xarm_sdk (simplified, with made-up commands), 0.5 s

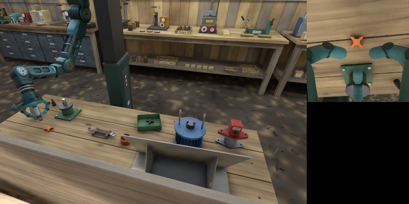R 157 506 105, 0 0 -100, 74 -68 0, 43, tips 0 -30 136, 26 15 136, -26 15 136. Base. Camera -580 1119 692, 14 -81 -56, -99 -17 -1
arm.set_servo_cartesian([156.7, 506.2, 105.1, -179.9, 0.2, 47.5])
arm.set_gripper_position(249)
arm.move_thumb(0.0, -29.8, 136.3)
arm.move_index(26.0, 15.0, 136.2)
arm.move_middle(-25.9, 15.0, 136.4)
base.move(0.0, 0.0, 0.0)

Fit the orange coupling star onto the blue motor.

arm.set_servo_cartesian([154.3, 504.1, 62.1, -179.9, 0.2, 47.0])
arm.set_gripper_position(287)
arm.move_thumb(0.0, -32.3, 136.8)
arm.move_index(28.6, 16.5, 136.7)
arm.move_middle(-28.4, 16.5, 137.0)
base.move(-0.1, 0.0, 0.0)
